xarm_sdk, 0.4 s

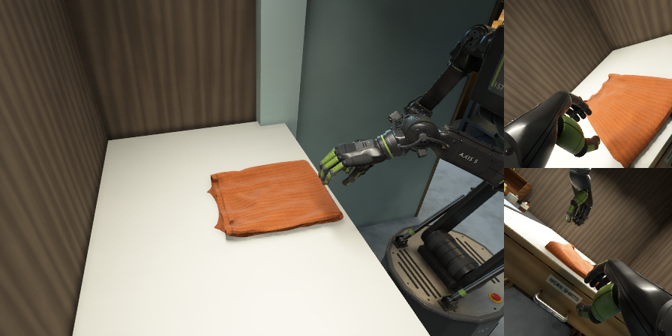R 548 -42 151, 61 9 -79, 78 11 62, 40, tips 15 19 125, 21 74 125, 4 74 125, -13 75 122, -27 77 109. L 699 113 272, 29 -11 -95, -90 32 -31, 42, tips 15 -18 124, 21 -75 125, 4 -76 125, -13 -76 122, -28 -78 110. Base. Camera 1062 719 800, -19 -78 -59, -97 24 -1
right.set_servo_cartesian([547.8, -42.1, 151.4, 141.8, -0.2, 98.3])
right.set_gripper_position(354)
right.move_thumb(15.1, 19.4, 124.6)
right.move_index(20.9, 74.4, 125.2)
right.move_middle(4.0, 74.4, 125.1)
right.move_ring(-12.7, 74.7, 121.9)
right.move_little(-27.4, 77.3, 108.9)
left.set_servo_cartesian([699.5, 113.3, 271.8, -162.1, -0.3, -110.0])
left.set_gripper_position(373)
left.move_thumb(15.3, -18.0, 124.1)
left.move_index(20.6, -74.9, 125.0)
left.move_middle(3.7, -75.5, 125.3)
left.move_ring(-12.6, -76.0, 122.1)
left.move_little(-27.7, -77.8, 109.6)
base.move(0.0, 0.0, 0.0)

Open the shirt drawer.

right.set_servo_cartesian([540.3, -8.1, 89.1, 132.7, -0.2, 92.9])
right.set_gripper_position(356)
right.move_thumb(15.4, 19.7, 124.6)
right.move_index(20.9, 74.2, 125.6)
right.move_middle(4.0, 74.1, 125.8)
right.move_ring(-12.7, 74.6, 121.9)
right.move_little(-27.5, 77.1, 108.9)
left.set_servo_cartesian([699.5, 113.3, 271.7, -162.1, -0.3, -110.0])
left.set_gripper_position(377)
left.move_thumb(15.2, -18.1, 124.1)
left.move_middle(3.7, -75.4, 125.3)
left.move_ring(-13.1, -76.6, 122.1)
left.move_little(-27.8, -77.9, 109.6)
base.move(-0.1, 0.0, 0.0)
